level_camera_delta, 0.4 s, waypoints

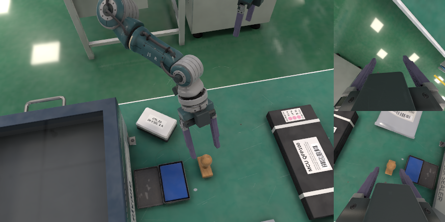R 70 665 280, 21 87 -45, -91 0 -42, 60. L 228 641 717, 0 100 0, -58 0 -81, 80. Camera 753, -4 86 51, 100 5 0

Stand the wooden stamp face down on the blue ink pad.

R503537474500500500500 L500500500
